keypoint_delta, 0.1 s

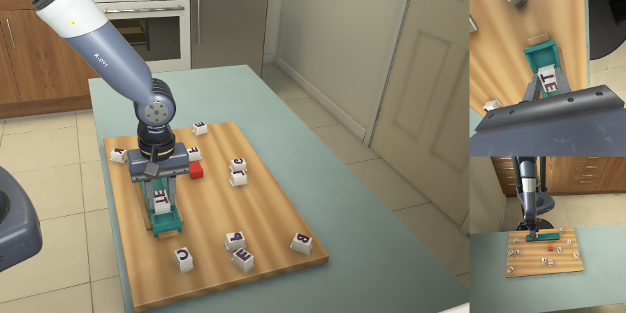R -126 555 655, 0 100 0, -94 0 -34, 31. Base. Camera 623, 3 56 83, 100 -5 0

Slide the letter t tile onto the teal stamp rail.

R500500500513501505488501496 B500500500
